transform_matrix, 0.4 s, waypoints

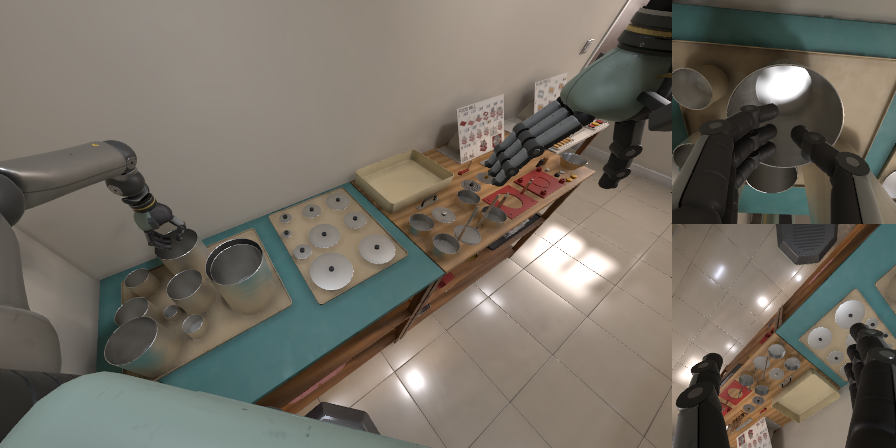R 471 -237 598, 0 0 -100, 0 100 0, 126, tips 0 -75 145, 23 74 147, 0 74 147, -23 74 147. L 518 633 189, 0 -1 -100, 67 -74 1, 13, tips 0 16 145, 23 -15 147, 0 -15 147, -23 -15 147. Base. Camera 133 17 802, 66 12 -74, 18 -98 0
right matrix: -1.000 0.000 -0.002 0.471 0.000 1.000 -0.002 -0.237 0.002 -0.002 -1.000 0.598; gripper: 0.126; thumb: 0.000 -0.075 0.145; index: 0.023 0.074 0.147; middle: 0.000 0.074 0.147; ring: -0.023 0.074 0.147
left matrix: 0.739 0.674 0.000 0.518 0.674 -0.739 -0.008 0.633 -0.005 0.006 -1.000 0.189; gripper: 0.013; thumb: 0.000 0.016 0.145; index: 0.023 -0.015 0.147; middle: 0.000 -0.015 0.147; ring: -0.023 -0.015 0.147
base: 0.000 0.000 0.000

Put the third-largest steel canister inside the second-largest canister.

right matrix: -1.000 0.001 -0.002 0.471 0.001 1.000 -0.001 -0.237 0.002 -0.001 -1.000 0.598
left matrix: 0.739 0.674 0.001 0.518 0.674 -0.739 -0.008 0.631 -0.004 0.006 -1.000 0.136; gripper: 0.014
